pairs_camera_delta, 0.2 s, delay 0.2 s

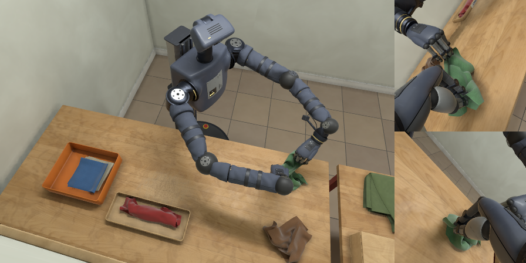R 357 225 1171, 13 54 83, 16 -84 52, 0, tips 15 42 126, 20 53 126, 4 50 126, -13 47 122, -28 49 109. L 491 130 1228, -1 55 83, 76 -54 37, 0, tips 15 -35 126, 23 -50 125, 3 -49 127, -13 -47 122, -28 -49 109. Base. Camera 1219, -1 -53 -85

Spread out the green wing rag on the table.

R: position x=-5 y=-20 z=-24 rotation rx=+0.0 ry=-1.5 rz=-0.6 thumb thumb_x=+2 thumb_y=+22 thumb_z=-8 index index_x=+0 index_y=-12 index_z=-4 middle middle_x=+0 middle_y=-6 middle_z=-3 ring ring_x=+0 ring_y=+1 ring_z=+0 little little_x=+0 little_y=+1 little_z=+0 | L: position x=+1 y=-27 z=-19 rotation rx=+0.9 ry=+1.4 rz=+0.2 thumb thumb_x=+1 thumb_y=-19 thumb_z=-6 index index_x=-3 index_y=+11 index_z=-4 middle middle_x=+1 middle_y=+7 middle_z=-3 ring ring_x=+0 ring_y=+0 ring_z=+0 little little_x=+0 little_y=+0 little_z=+0 | base forward=+0 left=+0 turn_left=+0.0
